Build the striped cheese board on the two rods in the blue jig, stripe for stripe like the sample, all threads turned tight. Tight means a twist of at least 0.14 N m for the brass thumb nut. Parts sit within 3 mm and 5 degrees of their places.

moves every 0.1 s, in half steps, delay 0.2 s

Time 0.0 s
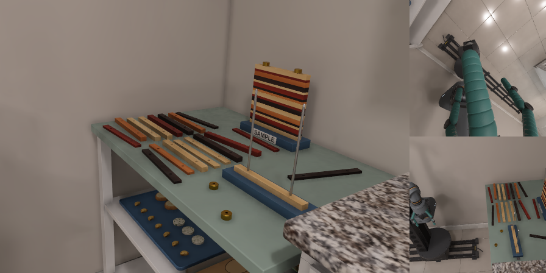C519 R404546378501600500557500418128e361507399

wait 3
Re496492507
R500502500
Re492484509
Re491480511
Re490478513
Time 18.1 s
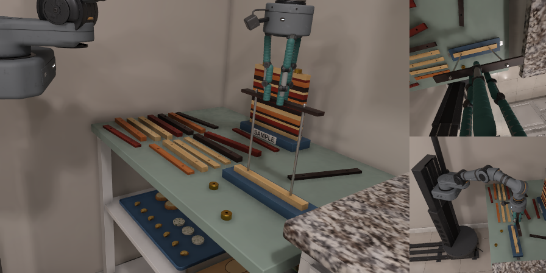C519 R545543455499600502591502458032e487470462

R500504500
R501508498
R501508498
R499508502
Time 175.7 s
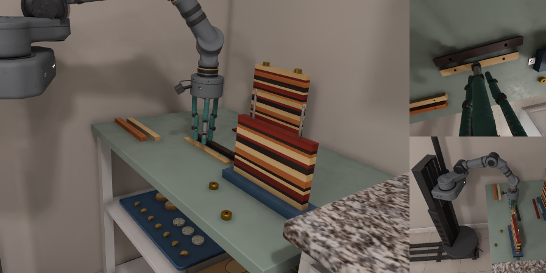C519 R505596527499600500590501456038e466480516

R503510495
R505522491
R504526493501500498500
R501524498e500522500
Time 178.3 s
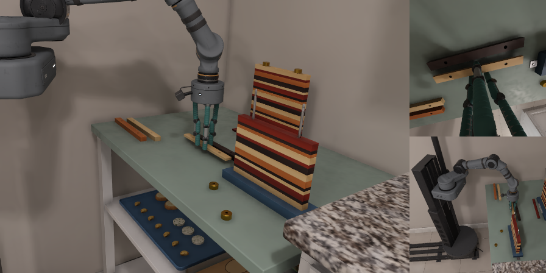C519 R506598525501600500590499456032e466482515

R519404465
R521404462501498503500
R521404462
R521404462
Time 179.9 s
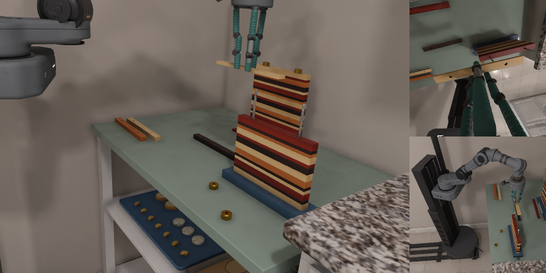C519 R530531483500600500590500457032e472456483

R550508411
R540508431
R529504452
R515500479
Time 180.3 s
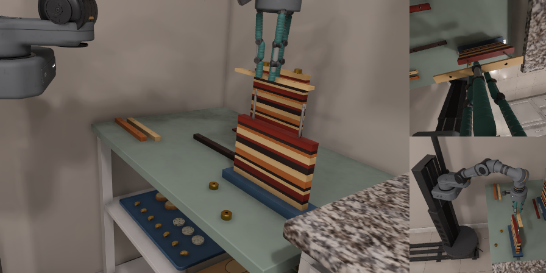C519 R542532462500600500591500458032e484465467

hold
hold
R500500500
hold
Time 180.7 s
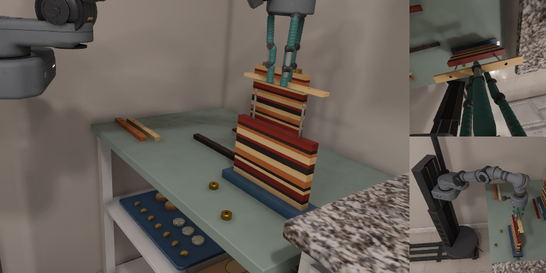C519 R545533456500600500591500458032e488471461

hold
hold
R498500499
R498500499
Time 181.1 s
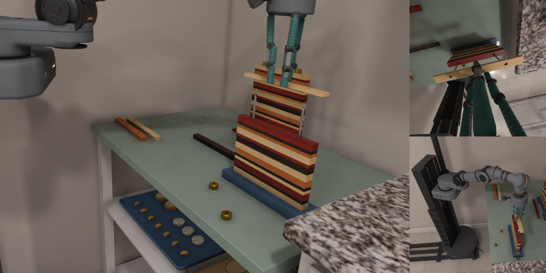C519 R546533456500600500591500458032e488470461

hold
hold
R495512497500502500500
R490526494
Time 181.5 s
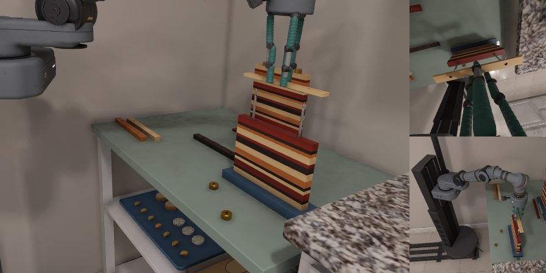C519 R545533456500600500591500458032e488470461

R493528496e493500512
R498524499
R500526500
R500526500
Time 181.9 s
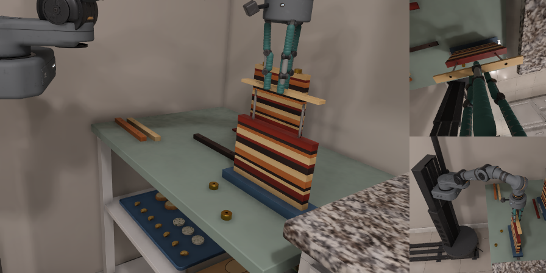C519 R544537455500600501590500457032e486469462

R498522499
R500516500
R500510500
hold
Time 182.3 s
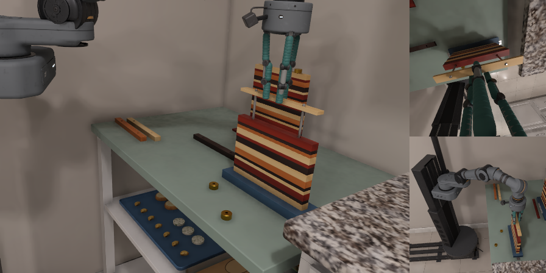C519 R544543455500600500590500457032e486470464

hold
R500498500504500505500
R497494501
R500494500503500502500
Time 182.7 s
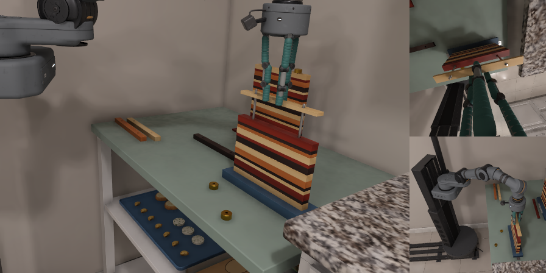C519 R544544455501600499590499457032e485470465

R501494503502500501500
R502500501
R500506500
R500508500
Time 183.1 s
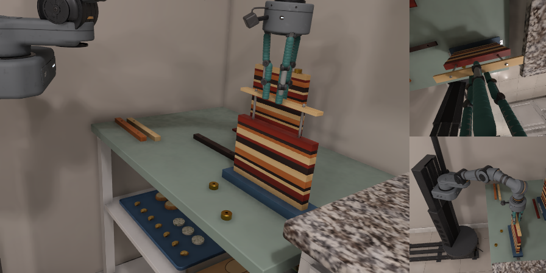C519 R544542455499600502590502457032e487471462

R500506500
R500504500
R500502500
hold
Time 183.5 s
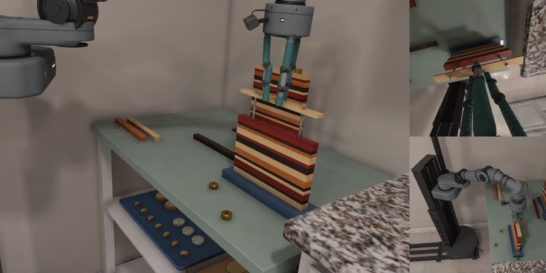C519 R544544455499600502590502457032e487472463

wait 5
R499498502
hold
hold
hold
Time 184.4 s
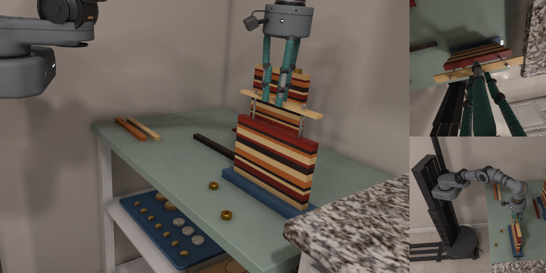C519 R544544455499600502590502457032e487472463

R500520500
R500540500499500497500
R500554500
R499554502
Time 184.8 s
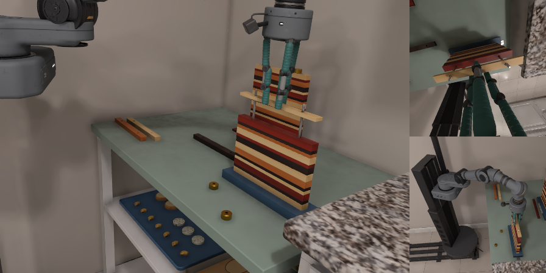C519 R544547455499600501590502457032e487472463

R500544500
R500526500
R500510500
R499502502
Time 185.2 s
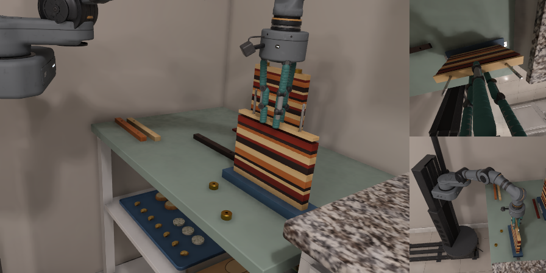C519 R544557455500600501590501457032e487475465

hold
hold
R500500500500500500512
hold
R500500500
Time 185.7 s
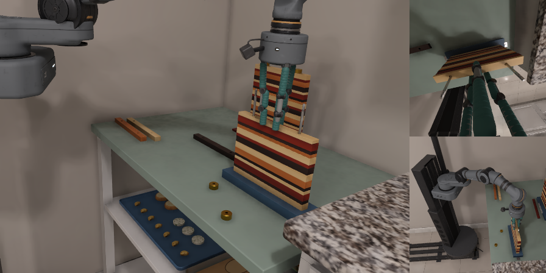C519 R544558455500600501590500457032e487476465

hold
hold
hold
R500478500
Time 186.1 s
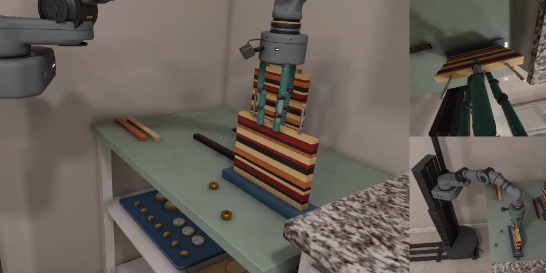C519 R544558455500600501590500457044e487476465

R499452502
R498426503
R498408508
R493408524499500502500
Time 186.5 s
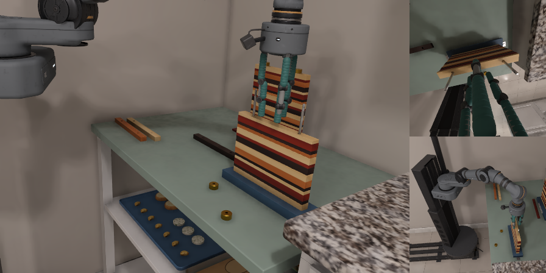C519 R544551455500600501590500457044e486473465

R482422545e484470526
R472450572e474468550
R465476591e463466564
R462500596e461472570
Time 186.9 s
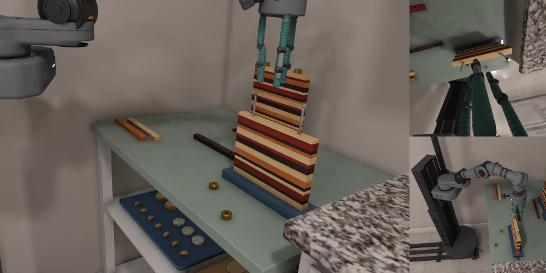C519 R541532462500600501590500457044e484466467

R462516592
R465534587
R467550583
R470562575
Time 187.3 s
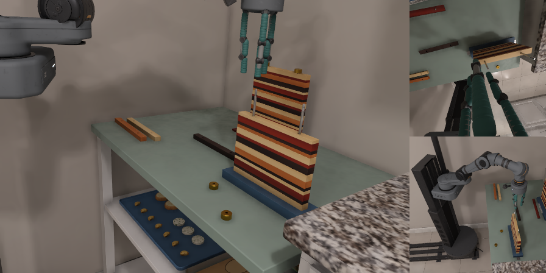C519 R533533483500600501590500457044e475459481

R472570568
R476576562
R477578561498498499500
R477578561
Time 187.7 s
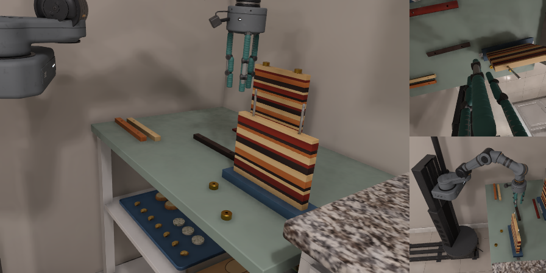C519 R527548499499600500590501457044e470460493

R476578562e493536545
R475578560e494540543
R475576560e493540542
R477576561
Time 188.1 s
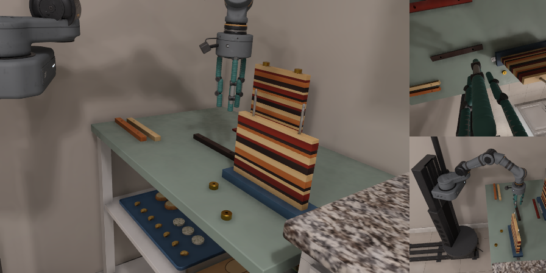C519 R521566513499600500591500458044e469467503

R477578561
R479580553
R482578545
R490564527
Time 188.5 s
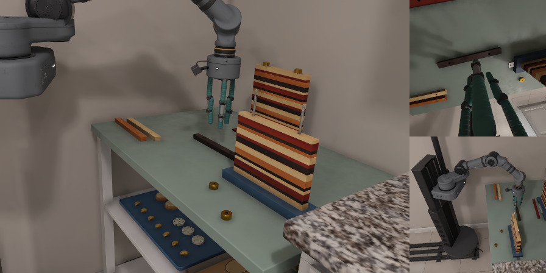C519 R516583526499600499591500458044e468476513

R496548510
R500524500
R500506500
hold
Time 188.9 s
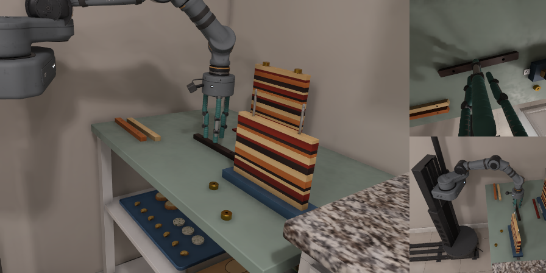C519 R514596531499600499591500458044e470486517

hold
R504512498
R505524496
R502526497
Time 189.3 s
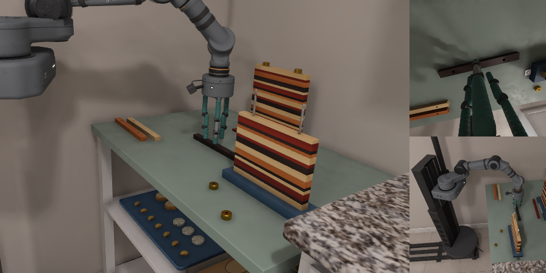C519 R514597531500600500591500458044e470486517

R501524498
R500520500
R500516500
R500510500
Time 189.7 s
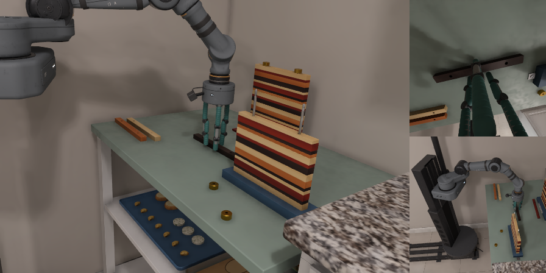C519 R515602530500600500591500458044e471491517

hold
hold
R500500500501500498480
R500500500
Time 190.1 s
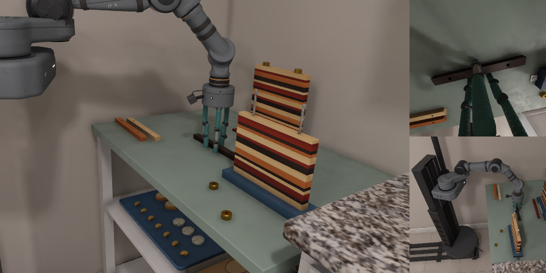C519 R515604530500600500591500458044e472492517

R500498500500500500500
hold
hold
hold
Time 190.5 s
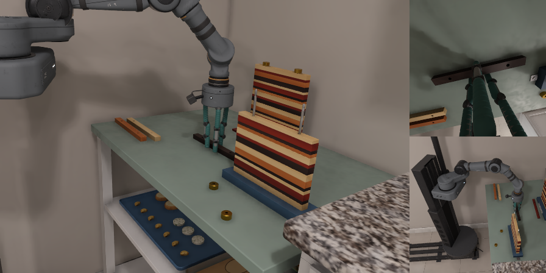C519 R514604530500600500591500458033e471492517

R500500500
hold
hold
hold
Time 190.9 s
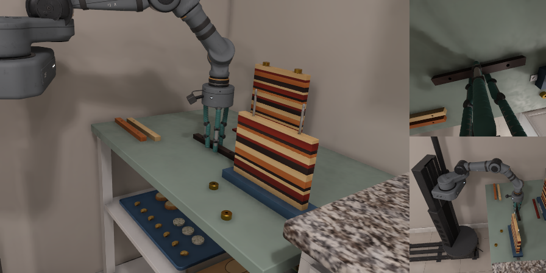C519 R515604530500600500591500458032e472492517

R500476500
R501448498
R504426490e486452492
R506416478e486450484
R515412460
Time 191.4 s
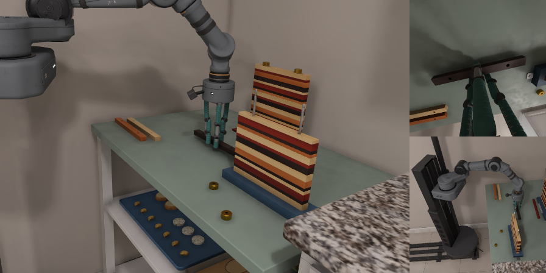C519 R515598530501600500591499458032e470487517

R523412444
R527414437
R526414439
R525414440
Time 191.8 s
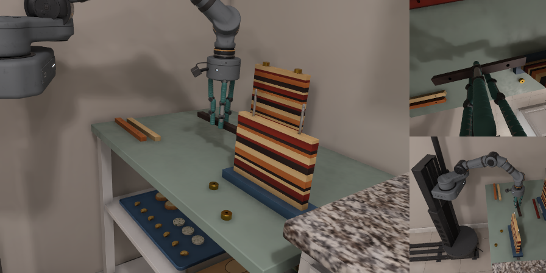C519 R518579522501600500591499458032e468475511

R525414440
R526416439
R527416437
R527418434
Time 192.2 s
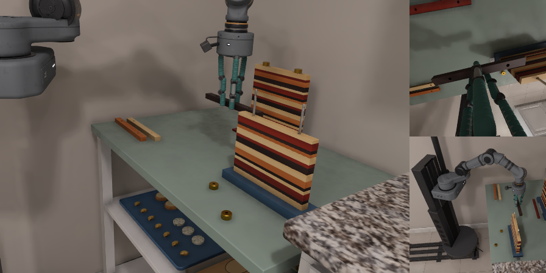C519 R524560509501600500591499458032e469465501

R529424431
R532436421
R536450414
R539466406
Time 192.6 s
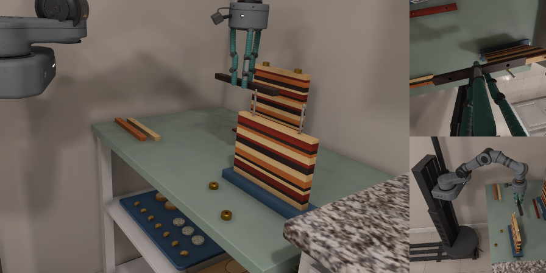C519 R530542494501600500591500458032e471459491

R542480401
R542492401
R540498405
R533500424
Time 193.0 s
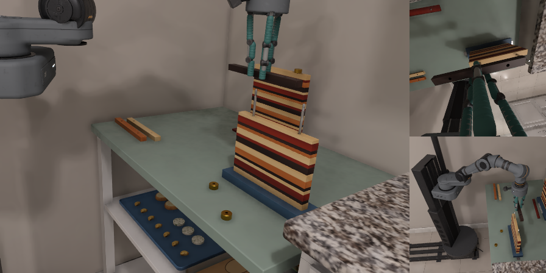C519 R538533474500600500591500458032e479461476

R523500448
R511500474
hold
hold
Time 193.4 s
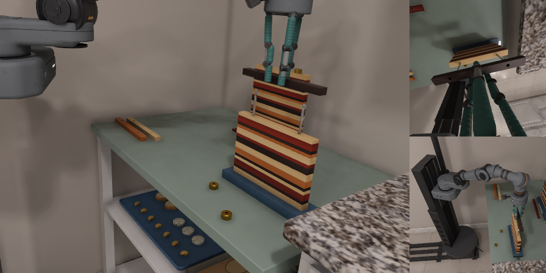C519 R545533457500600500591500458032e487469462

hold
hold
R494514494500502500500e495500509
R490528494
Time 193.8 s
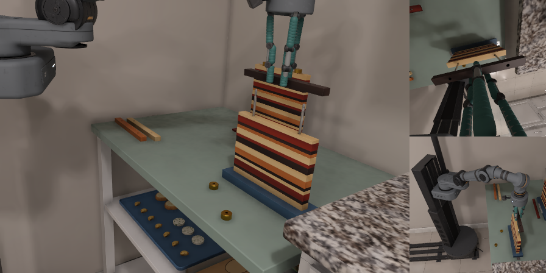C519 R545533456500600500591500458032e487470461

R492530498
R498524499
R499526497
R498526499
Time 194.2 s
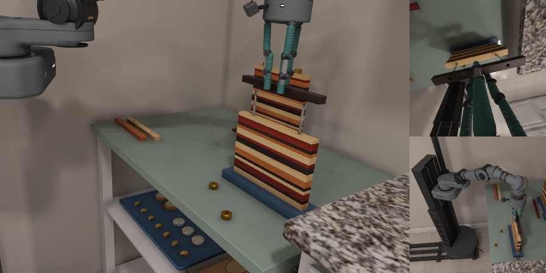C519 R544538455500600500590500457032e486469463

R499522502
R502516501
R500510500
hold
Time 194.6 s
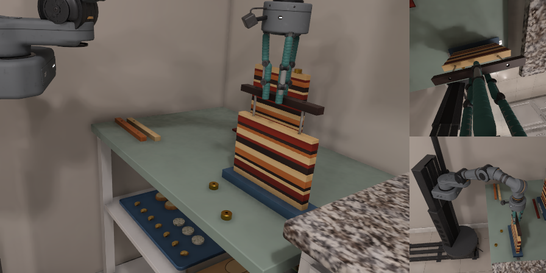C519 R544543455500600500590500457032e486471464

R500498500
hold
R501502498
R500518500
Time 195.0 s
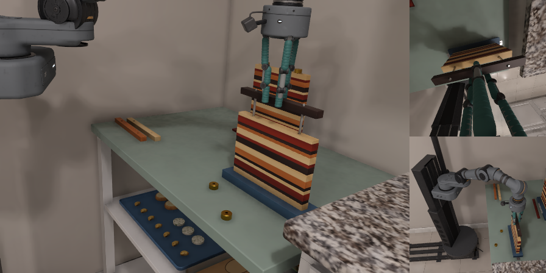C519 R544544455500600500590500457032e486471464

R500532500499500502500
R500544500
R500548500
R500536500
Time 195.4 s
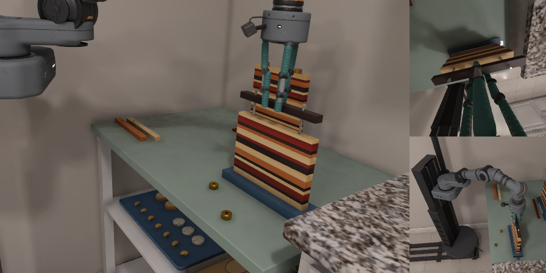C519 R544548455500600500590500457032e486473465

R500520500
R499510502
hold
R500500500
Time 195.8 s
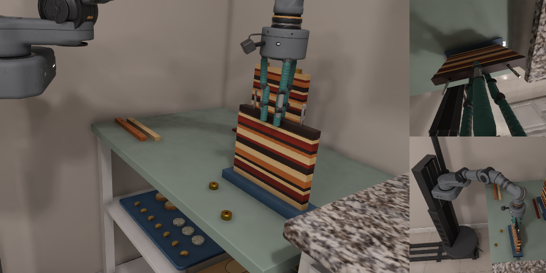C519 R544556455500600499590500457032e487476465

hold
R501500498500500500510
R501500498500500500507
R500500500
hold
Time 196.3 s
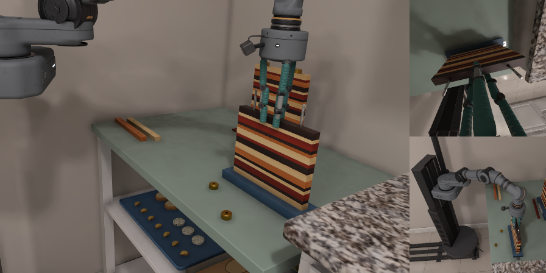C519 R544556455500600499590500457032e487476466

hold
hold
R500476500
R500448500501500498500
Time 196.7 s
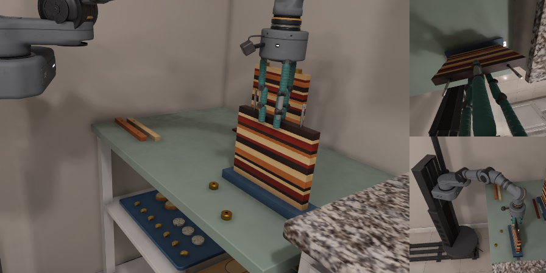C519 R544556455500600499590500457039e487476465

R493422507
R482412517
R462424538
R443448559e447444552
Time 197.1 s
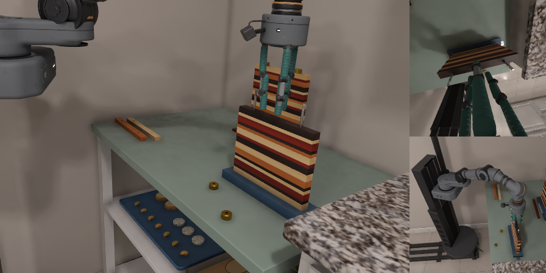C519 R544546456501600500590499457039e485470465

R430474575
R425494580
R424508578
R426514574
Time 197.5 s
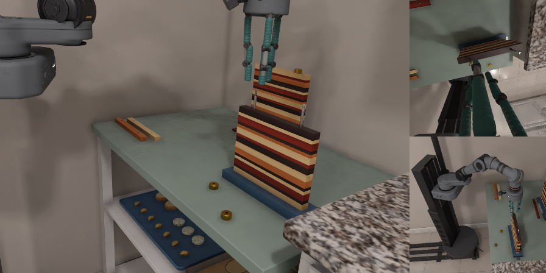C519 R533534467501600500590499457039e474458475

R426520574
R426526574
R429534574
R431540570
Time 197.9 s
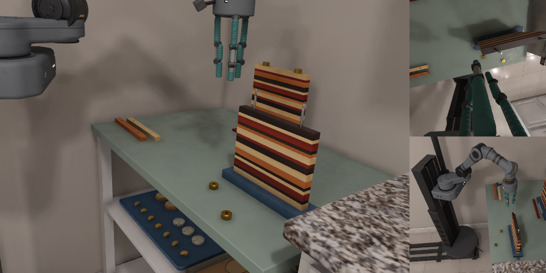C519 R516537484501600500590499457039e458449488

R432544568e453500546
R432544568
R431544570499502502500
R434546569
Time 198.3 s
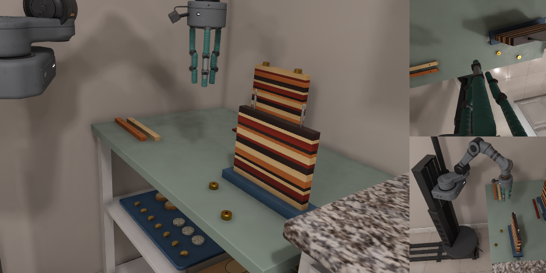C519 R501546500501600500590499457039e447447499

R435546568
R432544568
R432544568
R434546569
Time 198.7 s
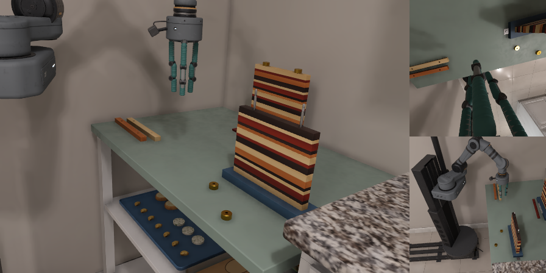C519 R486556515500600499590500456039e438448508

R434546569
R434544569
R432544568
R432544568
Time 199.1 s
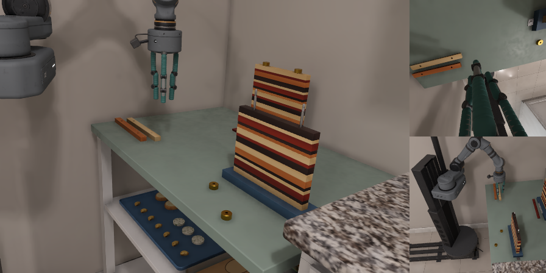C519 R471566530500600499590500456039e432450517

R434546569503502499500e463530545
R434546569e462534547
R432544568
R435546568
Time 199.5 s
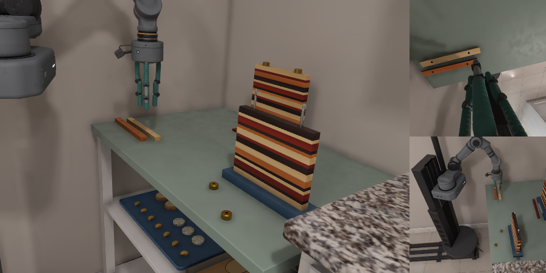C519 R456576546500600500590500456039e425456528

R440552564
R446556556
R467552534
R485546512
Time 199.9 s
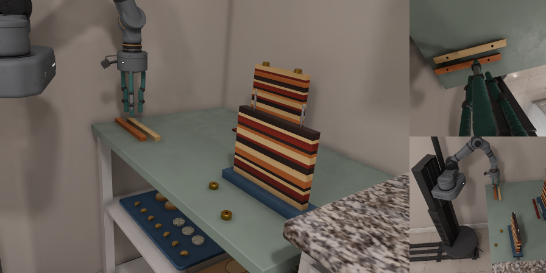C519 R441587561500600500589500455039e418464540

R499526502
hold
R501500498500500500500
hold
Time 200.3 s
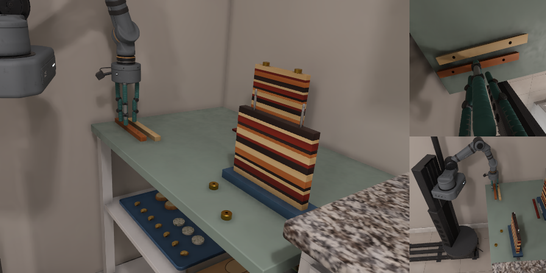C519 R436597565500600500590500455039e417471545

R500500500
R500502500
R501510498
R504522498
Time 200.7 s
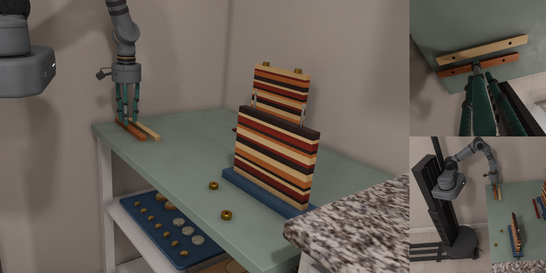C519 R437597565500600500589500455039e417471545

R504526498
R501522498
R500518500
R500516500
